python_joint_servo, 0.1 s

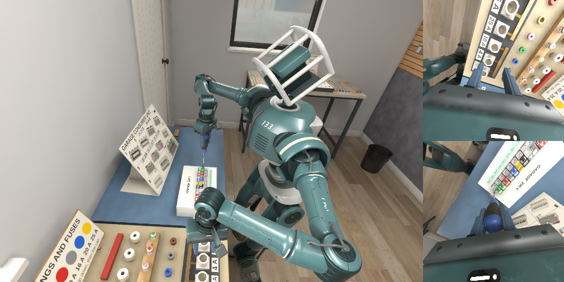R joints 94 40 -82 128 -80 96 -42, 323 -113 229, 0 1 -100, 75 67 0, 29. L joints 75 78 -68 113 -91 97 -56, 392 378 195, 2 0 -100, 100 -1 2, 42. Torso joints 452. Base. Camera 473 730 847, -17 -80 -58, -98 17 6
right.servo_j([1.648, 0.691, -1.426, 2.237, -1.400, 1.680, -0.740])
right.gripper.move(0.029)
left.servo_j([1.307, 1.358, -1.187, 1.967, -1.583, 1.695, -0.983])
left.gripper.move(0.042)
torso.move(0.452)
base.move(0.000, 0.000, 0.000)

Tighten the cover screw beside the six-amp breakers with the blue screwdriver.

right.servo_j([1.662, 0.685, -1.448, 2.230, -1.400, 1.670, -0.236])
right.gripper.move(0.000)
left.servo_j([1.308, 1.357, -1.187, 1.966, -1.583, 1.696, -0.983])
